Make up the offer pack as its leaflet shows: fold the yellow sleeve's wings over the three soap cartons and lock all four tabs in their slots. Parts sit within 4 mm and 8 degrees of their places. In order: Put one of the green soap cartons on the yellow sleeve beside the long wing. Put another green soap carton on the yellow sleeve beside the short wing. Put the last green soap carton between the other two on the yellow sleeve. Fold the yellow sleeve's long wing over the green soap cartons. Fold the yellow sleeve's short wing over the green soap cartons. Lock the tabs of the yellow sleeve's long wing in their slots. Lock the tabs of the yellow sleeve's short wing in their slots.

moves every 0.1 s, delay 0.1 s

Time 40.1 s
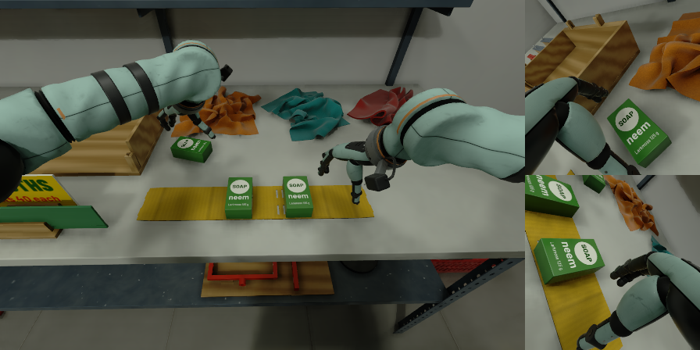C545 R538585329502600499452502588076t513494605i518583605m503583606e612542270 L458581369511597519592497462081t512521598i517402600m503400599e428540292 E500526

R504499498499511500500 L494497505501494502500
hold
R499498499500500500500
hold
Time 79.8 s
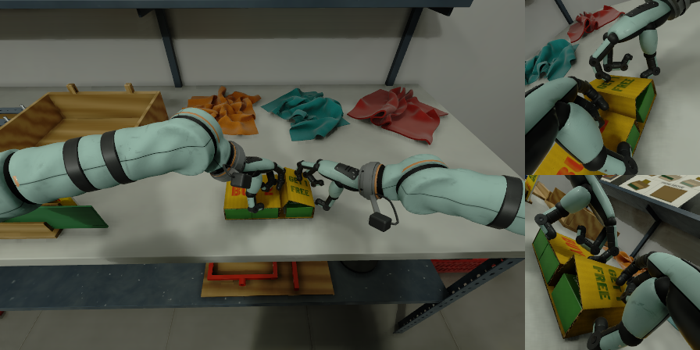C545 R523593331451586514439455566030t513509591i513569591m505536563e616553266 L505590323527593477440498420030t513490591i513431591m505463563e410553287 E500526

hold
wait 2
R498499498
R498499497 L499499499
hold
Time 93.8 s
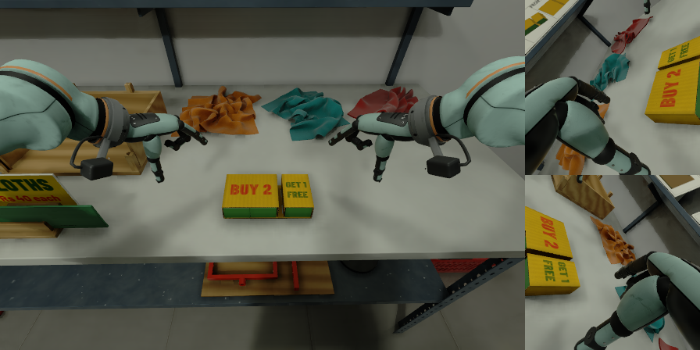C545 R541569330487598516434479572061t513489603i513589604m505536563e619533260 L466569330516597516434523429061t513510603i513411604m505463563e382540264 E500526

hold
hold
hold
hold
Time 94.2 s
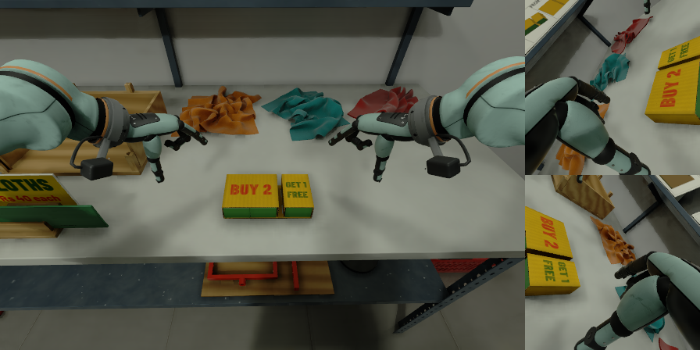C545 R541569330487598516434479572061t513489603i513589604m505536563e620533260 L466569330516597516434523429061t513510603i513411604m505463563e382540264 E500526

hold
hold
hold
hold
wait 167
done
